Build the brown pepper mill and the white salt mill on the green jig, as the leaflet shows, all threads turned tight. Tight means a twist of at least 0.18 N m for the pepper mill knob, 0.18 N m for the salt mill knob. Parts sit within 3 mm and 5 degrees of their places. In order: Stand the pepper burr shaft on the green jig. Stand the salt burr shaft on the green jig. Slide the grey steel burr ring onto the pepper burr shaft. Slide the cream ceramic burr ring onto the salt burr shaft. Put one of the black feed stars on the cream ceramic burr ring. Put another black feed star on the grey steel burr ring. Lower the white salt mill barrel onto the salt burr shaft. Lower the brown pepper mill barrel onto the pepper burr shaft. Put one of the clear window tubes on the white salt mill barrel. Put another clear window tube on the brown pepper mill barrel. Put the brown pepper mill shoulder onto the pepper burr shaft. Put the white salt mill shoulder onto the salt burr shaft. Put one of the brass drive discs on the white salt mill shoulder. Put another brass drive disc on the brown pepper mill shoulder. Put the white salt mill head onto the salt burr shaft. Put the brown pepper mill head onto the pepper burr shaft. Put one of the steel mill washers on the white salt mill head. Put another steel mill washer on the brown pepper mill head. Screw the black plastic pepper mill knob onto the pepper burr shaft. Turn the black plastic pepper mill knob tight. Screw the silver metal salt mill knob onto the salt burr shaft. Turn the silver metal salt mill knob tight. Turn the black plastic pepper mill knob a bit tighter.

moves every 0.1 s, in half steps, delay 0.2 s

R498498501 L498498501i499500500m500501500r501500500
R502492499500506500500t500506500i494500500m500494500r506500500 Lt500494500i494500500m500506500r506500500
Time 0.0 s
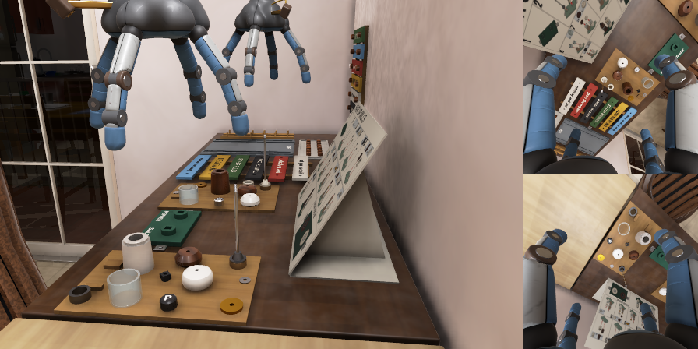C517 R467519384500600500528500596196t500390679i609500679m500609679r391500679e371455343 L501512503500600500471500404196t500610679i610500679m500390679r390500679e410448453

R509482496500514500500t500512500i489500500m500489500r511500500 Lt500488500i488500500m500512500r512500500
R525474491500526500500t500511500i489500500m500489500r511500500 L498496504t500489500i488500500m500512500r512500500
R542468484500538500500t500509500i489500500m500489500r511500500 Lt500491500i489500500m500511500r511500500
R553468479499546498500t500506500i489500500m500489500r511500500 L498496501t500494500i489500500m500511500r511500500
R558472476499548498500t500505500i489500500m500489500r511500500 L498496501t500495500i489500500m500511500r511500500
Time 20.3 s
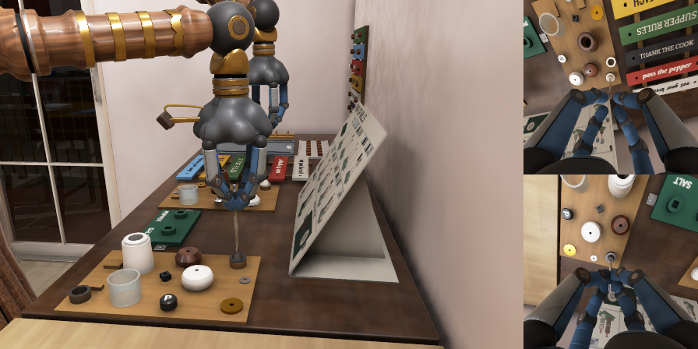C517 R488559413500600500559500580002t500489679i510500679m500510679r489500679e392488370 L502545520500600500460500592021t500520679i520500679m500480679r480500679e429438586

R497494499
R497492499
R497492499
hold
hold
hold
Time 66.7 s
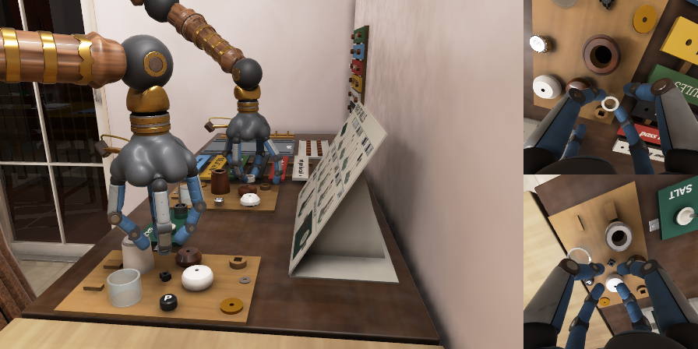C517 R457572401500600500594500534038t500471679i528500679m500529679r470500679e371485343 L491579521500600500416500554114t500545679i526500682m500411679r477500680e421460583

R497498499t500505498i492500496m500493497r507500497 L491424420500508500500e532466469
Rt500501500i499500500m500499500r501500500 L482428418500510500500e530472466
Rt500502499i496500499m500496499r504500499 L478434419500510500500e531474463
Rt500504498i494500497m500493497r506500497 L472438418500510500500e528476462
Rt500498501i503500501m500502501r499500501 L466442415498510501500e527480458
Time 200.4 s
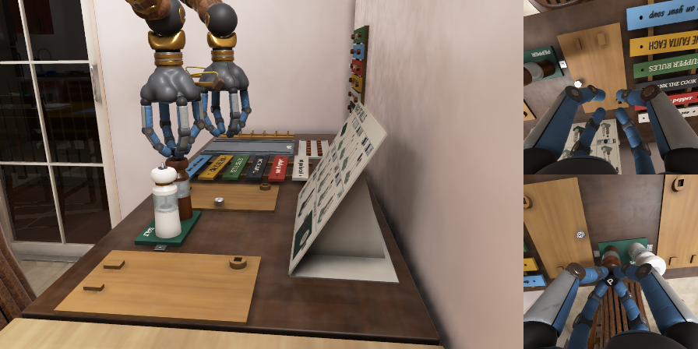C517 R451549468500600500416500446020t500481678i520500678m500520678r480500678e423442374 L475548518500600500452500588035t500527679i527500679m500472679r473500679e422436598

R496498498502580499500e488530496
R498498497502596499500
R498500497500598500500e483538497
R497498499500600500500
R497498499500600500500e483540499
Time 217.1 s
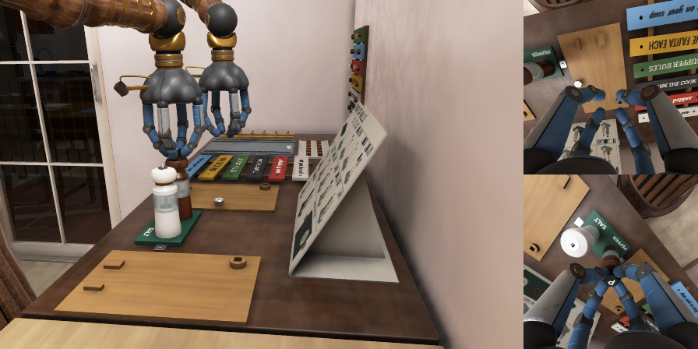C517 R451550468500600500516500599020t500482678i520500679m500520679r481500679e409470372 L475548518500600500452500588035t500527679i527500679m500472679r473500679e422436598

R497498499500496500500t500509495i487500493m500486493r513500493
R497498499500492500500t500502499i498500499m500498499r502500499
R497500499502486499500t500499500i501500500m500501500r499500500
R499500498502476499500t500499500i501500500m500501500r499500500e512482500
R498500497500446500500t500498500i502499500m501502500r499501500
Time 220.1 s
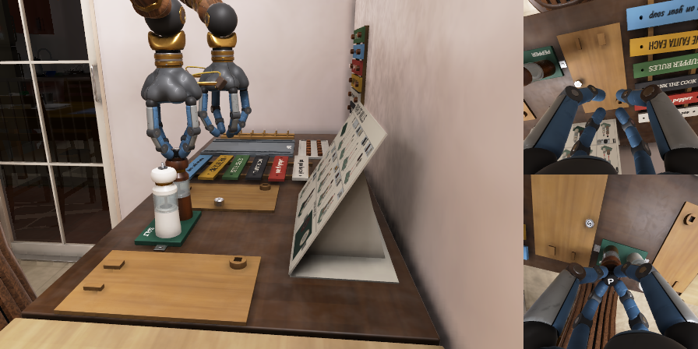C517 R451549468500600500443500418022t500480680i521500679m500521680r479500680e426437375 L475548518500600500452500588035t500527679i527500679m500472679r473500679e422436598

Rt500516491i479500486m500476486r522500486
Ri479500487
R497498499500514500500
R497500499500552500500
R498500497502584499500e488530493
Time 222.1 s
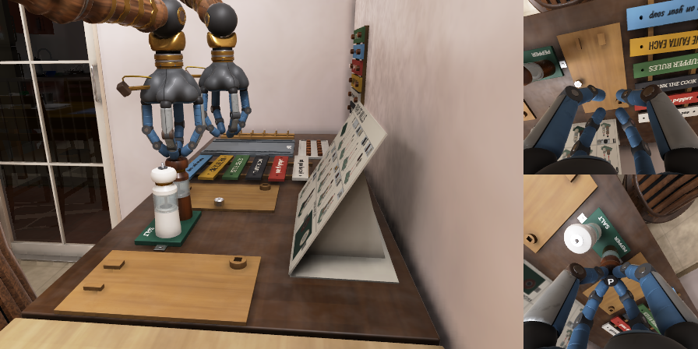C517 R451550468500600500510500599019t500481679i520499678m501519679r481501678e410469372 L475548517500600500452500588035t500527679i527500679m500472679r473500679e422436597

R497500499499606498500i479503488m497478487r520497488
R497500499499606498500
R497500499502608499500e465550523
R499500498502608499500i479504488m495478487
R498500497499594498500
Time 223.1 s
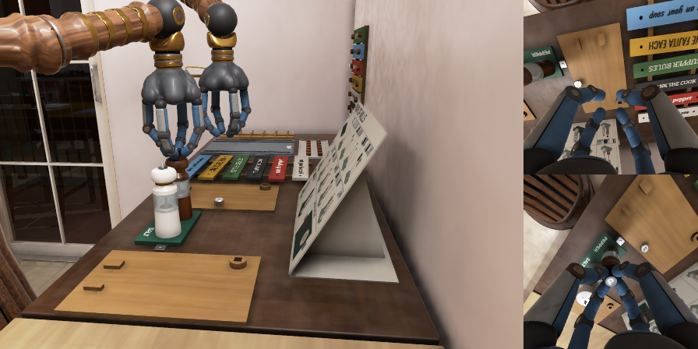C517 R451550468500600500598500482019t500481679i520497678m504520679r481503678e393492381 L475548518500600500452500588035t500527679i527500679m500472679r473500679e422436597

R499500498500524500500e498504508
R497500499500534500500
R497500499500524500500t501515491i480511488m490478487r521490487
hold
Rt501515491m489478487
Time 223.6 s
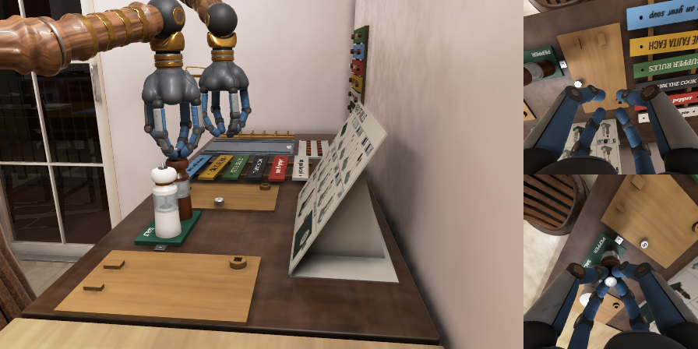C517 R451550468500600500595500468019t500481678i519497678m504520679r480503678e392493382 L475548518500600500452500588035t500527679i527500679m500472679r473500679e422436597

hold
Rt501510495i487503493m496485493r514496493
R499498498t500502499i497500499m499496499r503499499
R499496498t500499500i501500500m503500500r499500500
Rt500499500m502501500r498500500
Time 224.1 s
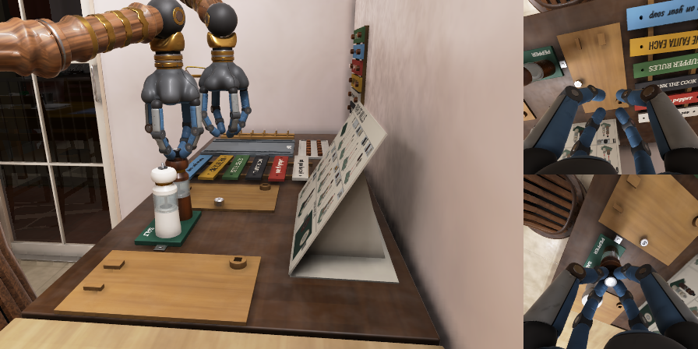C517 R451550468500600500594500465019t500481678i519502678m500520679r480499678e392493383 L475548517500600500452500588035t500527679i527500679m500472679r473500679e422436597

R497496499t500499499i501501499m501502499r498500499
Rt500498499i502501499m501502499r498500499
R498494497t500493500i507500500m500507499r493500500
R498494497t500487501i512499501m499512500r488500501
Rt500484501i516499501m498516500r484500501
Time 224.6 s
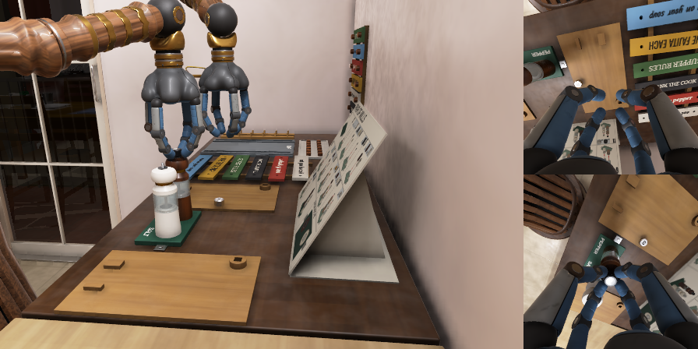C517 R451549468500600500594500465025t500478678i522502678m503522679r477500678e392493383 L475548517500600500452500588035t500527679i527500679m500472679r473500679e422436597

R497496499m498512500
R497490499i508499500 L497500492
R497476499 L496508479
R496466491 L495520463
R490466471m499501500e504490476 L493546445e523534451
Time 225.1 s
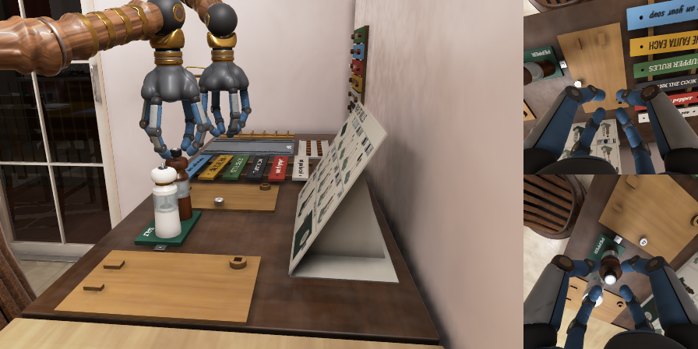C517 R451548468500600500594500465058t500461679i538501679m501538678r461500679e392493383 L475548517500600500452500588035t500527679i527500679m500472679r473500679e422436597

R484472446e502478444 L489568433e526548438
R479478421e501458411 L489578428e522556431
R474482402e500440387 L489578428e516560430
R469484394e484450391 L489578433e513558429
R466486393e459474408 L489570440e509552434
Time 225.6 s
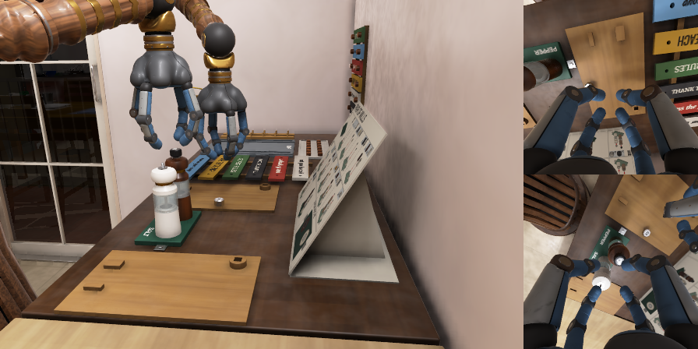C517 R448540457501600500594499465060t500460679i540500679m500540678r460500679e392488371 L474562503499600500452500588035t500527679i527500679m500472679r473500679e428446584

R468486397e444488422 L491552453e505540446
R471486397e453464414 L494532468
R470490395e456450411 L496514486
R470490393e443460420
R470490395e434474433 L498498501
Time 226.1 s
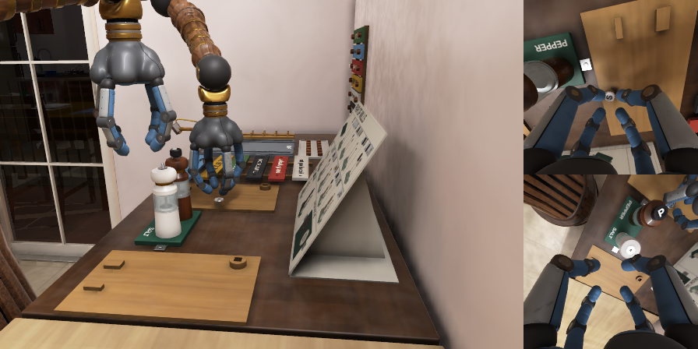C517 R440536429501600501594499465060t500460679i540500679m500540679r460500679e380479344 L472579488500600500452499588035t500527679i527500679m500472679r473500679e430458569

R471490397e432476440
R471492402e432476447
R474494409
R479496432
R486498457
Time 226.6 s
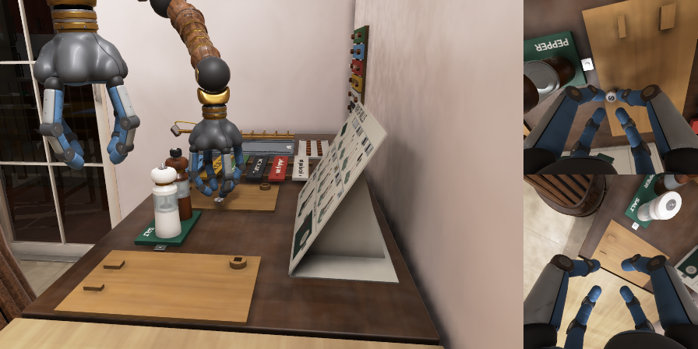C517 R433534400501600501594499465060t500460679i540500679m500540679r460500679e360471324 L472580487500600500452500588035t500527679i527500679m500472679r473500679e430458569

R492498481
hold
hold
R499500503
hold
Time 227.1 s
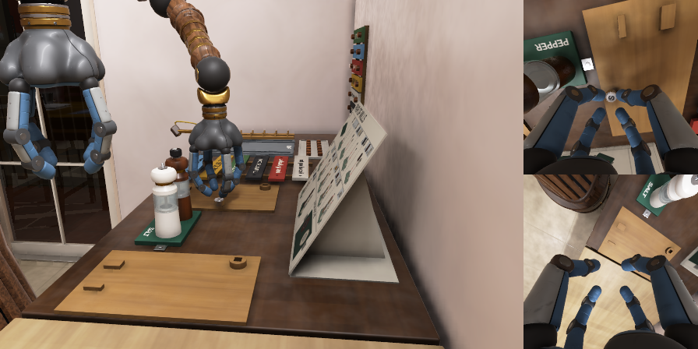C517 R430534389500600501594500465060t500460679i540500679m500540679r460500679e352468319 L472580487500600500452500588035t500527679i527500679m500472679r473500679e430458568

hold
R498498504 L498498504
R499498506 L499498506
hold
hold
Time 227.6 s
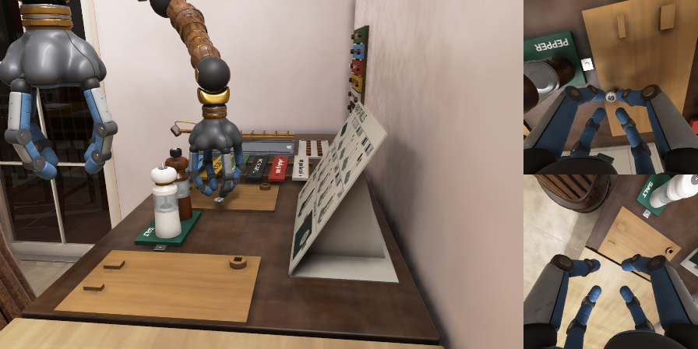C517 R430534390500600500594500465060t500460679i540500679m500540679r460500679e352468320 L472580488500600500452500588035t500527679i527500679m500472679r473500679e430458569

hold
L498510501
L499522503
L498528504
L499526503
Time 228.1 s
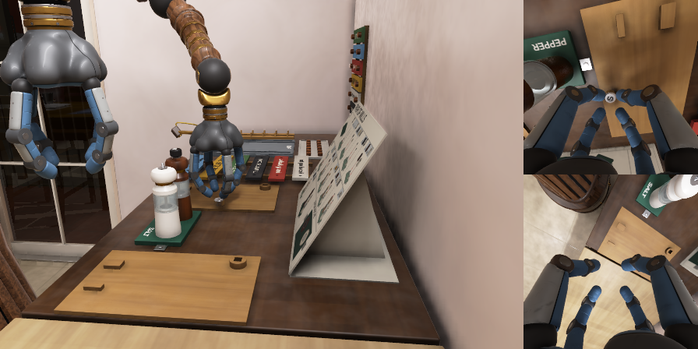C517 R430534390500600500594500465060t500460679i540500679m500540679r460500679e352468320 L472581488500600500452500588035t500527679i527500679m500472679r473500679e430458568

L498520501
L498514501
hold
hold
hold
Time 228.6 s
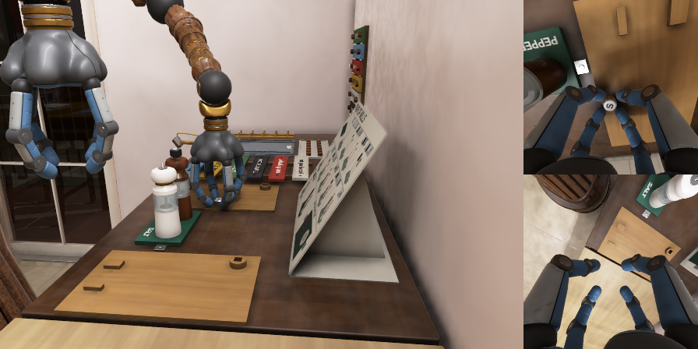C517 R430534390500600500594500465060t500460679i540500679m500540679r460500679e352468320 L472587488500600500452500588035t500527679i527500679m500472679r473500679e428463566

Lt500496500i495500500m500505500r505500500
hold
Lt500496500i495500500m500506500r505500500
Lt500496500i494500500m500506500r505500500
Lt500496500i495500500m500506500r505500500
Lt500496500i499500499m500502499r501500499
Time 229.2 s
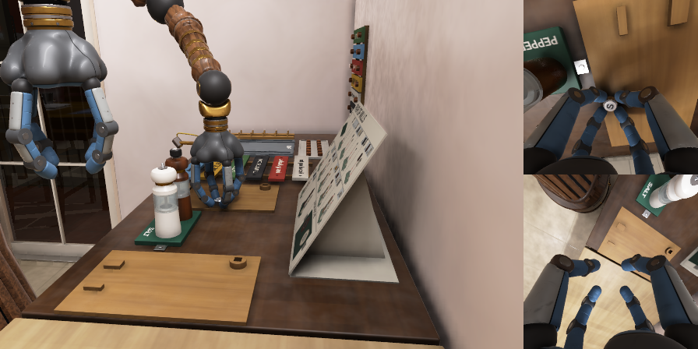C517 R430534390500600500594500465060t500460679i540500679m500540679r460500679e352468320 L472587488500600500452500588027t500523679i523500679m500477679r478500679e428463566

Lt500497498i494500496m500507496r506500496
Lt500492495i485500492m500515492r515500492
Lt500487492i478500488m500522487r522500488
Lt500486492i478500487m500522487r522500487
L498492501
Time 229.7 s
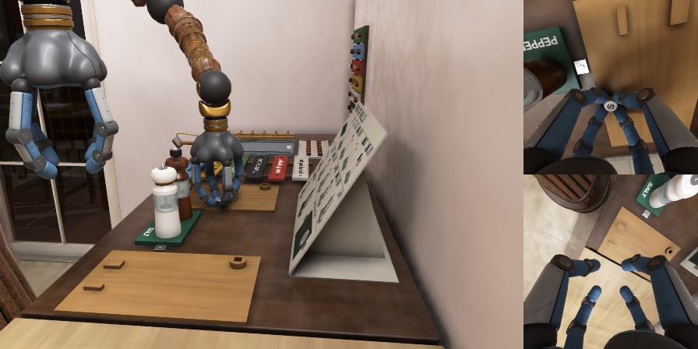C517 R430534390500600500594500465060t500460679i540500679m500540679r460500679e352468320 L472587488500600500452500588021t500521678i520500679m500480679r480500678e428463566

L498480501500498500500m501521488r521499488
L502462496500482500500e508484504
L508440487500458500500e509482503
L511422476500438500500e509484499
L512414463500426500500e509486492
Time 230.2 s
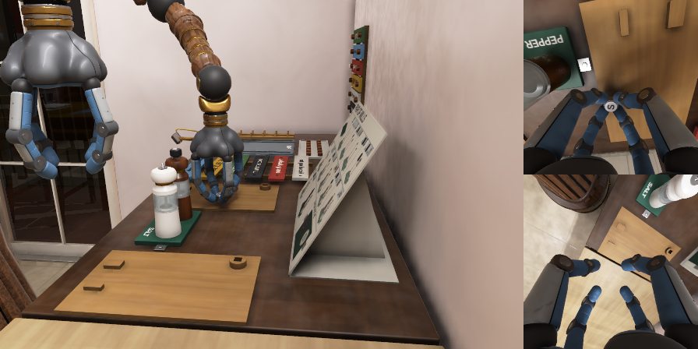C517 R430534390500600500594500465060t500460679i540500679m500540679r460500679e352469320 L473583487500600500447500585020t500520678i519500678m499481678r480501678e429461567

L507414452500422500500e512490482
L502418441500422500500e515494471
L495424434500422500500e514500462
L487434425498422501500e513506453
L477444422498420501500e512512445
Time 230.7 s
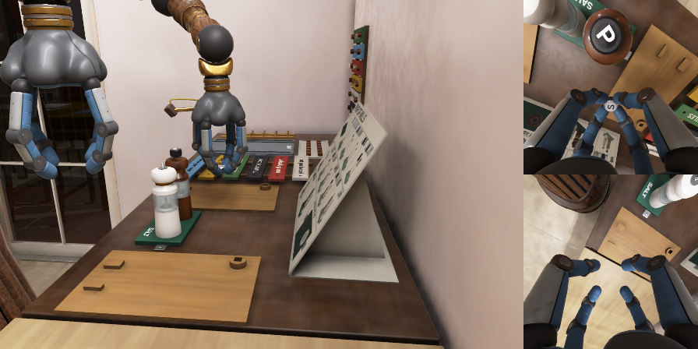C517 R430534390500600500594500465060t500460679i540500679m500540679r460500679e352469320 L475561476501600500405500532020t500520678i519500678m499481678r480500678e432457566

L467454417500420500500e508516440
L455464417500422500500e504522437
L444474422500422500500i479501489m502521488r521498488e498530442
L432484440499424498500e489538457
L420494462499426498500e477546477
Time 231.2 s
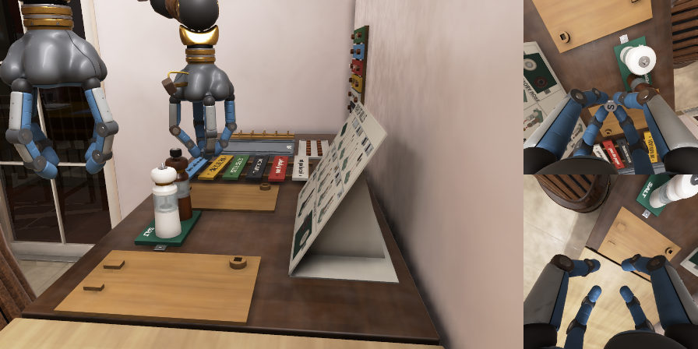C517 R430534390500600500594500465060t500460679i540500679m500540679r460500679e352468320 L468546454500600500409500459020t500520678i519500678m499481678r480500678e434460552

L425500487500436500500e472546494
L444500506500454500500e476536506
L466500510500474500500e484522508
L486500507500490500500i478500487m500521488e495508503
Le501500497
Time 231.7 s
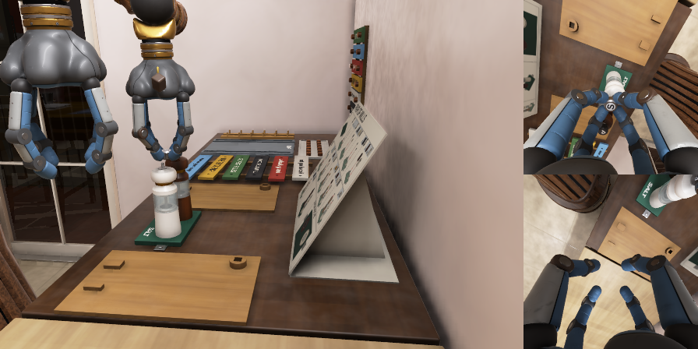C517 R430534390500600500594500465060t500460679i540500679m500540679r460500679e353469320 L450544445500600500450500413020t500520678i520501679m500481679r481500678e428471547

hold
hold
hold
hold
hold
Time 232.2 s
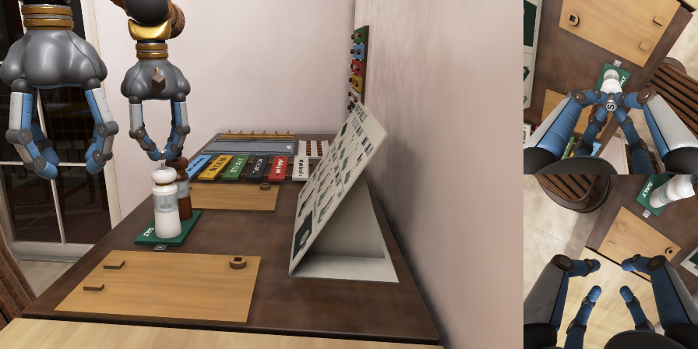C517 R430534390500600500594500465060t500460679i540500679m500540679r460500679e352469320 L449545446500600500454500411020t500520678i519500679m500481679r481500678e427472548

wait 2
L498500501500494500500
L497500502500488500500
L497500502500484500500
L498500504500482500500
L498500504499482498500
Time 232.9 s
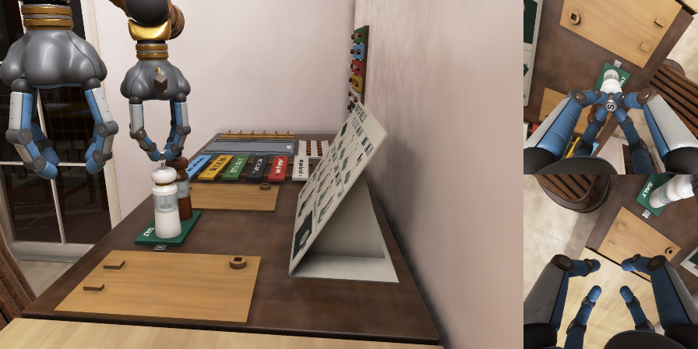C517 R430534390500600500594500465060t500460679i540500679m500540679r460500679e352469320 L449545446500600500458500409020t500520678i519500679m500481679r481500678e427473548

L499500503499482498500e496506498
L498502501500480500500
L498504501500482500500
L497512502500490500500
L498518504
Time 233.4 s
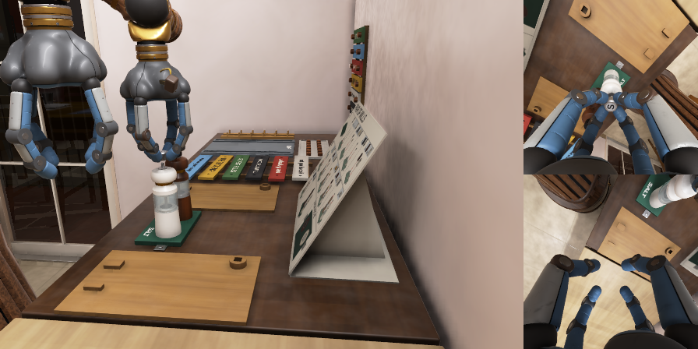C517 R430534390500600500594500465060t500460679i540500679m500540679r460500679e352469320 L449545446500600500475500403020t500520678i519500679m500481679r481500678e425476547

L498514504
hold
hold
L498500501500544500500e520474501
L498500501500588500500
